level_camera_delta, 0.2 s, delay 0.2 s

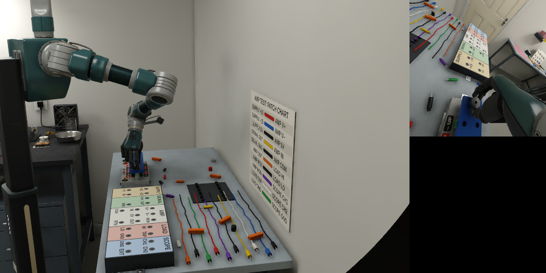R -282 536 1573, 0 100 0, -12 0 -99, 20, tips 15 28 125, 24 63 126, 7 64 126, -10 40 66, -22 39 59. Base. Camera 627, 0 26 97, 100 1 0

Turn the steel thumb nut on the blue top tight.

R500501500500591499482t503520493i499491497m499491495r500500498l501500497 B500500500
